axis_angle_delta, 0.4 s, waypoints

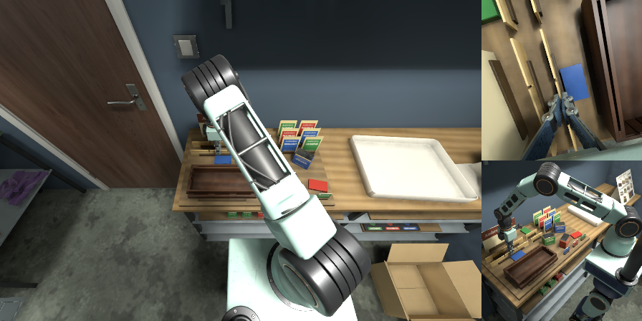R 561 245 857, 0 0 -100, -100 0 0, 3. Base. Head 0 55. Camera -8 135 1581, 57 0 -82, 0 -100 0

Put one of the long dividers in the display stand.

position: -1.0 -0.2 4.1; rotation: 0.37 -0.92 0.13 0.1; gripper: 0.0
base: 0.0 0.0 0.0
